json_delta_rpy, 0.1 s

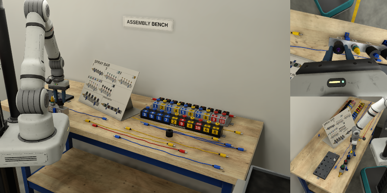R 84 411 95, 0 -1 -100, -95 32 0, 36. Base. Camera 426 -1151 741, 9 92 -38, 100 -9 1

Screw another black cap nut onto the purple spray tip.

{"arm": {"position": {"x": 0.1, "y": 0.2, "z": -1.4}, "rotation": {"roll": 0.0, "pitch": 0.0, "yaw": -1.0}, "grip": 0.24}}
